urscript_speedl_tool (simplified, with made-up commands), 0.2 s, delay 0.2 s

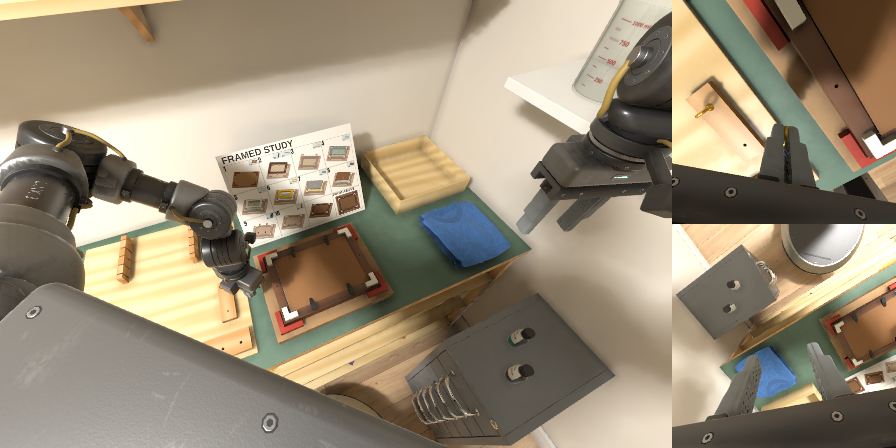R 296 307 243, 0 100 0, -100 0 -8, 50. L -229 692 314, 0 100 -1, 89 0 -45, 3. Base. Head 20 52. Camera 769, 0 79 62, 100 0 0

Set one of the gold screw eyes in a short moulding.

right: speedl(in_tool([0.000, 0.000, 0.000, 0.00, 0.00, 0.00]), a=5)
right: rq_move(138)
left: speedl(in_tool([0.063, 0.098, -0.026, -0.01, 0.00, -1.23]), a=5)
left: rq_move(255)
set_base([0.000, 0.000, 0.00])
set_head([0.00, 0.00])
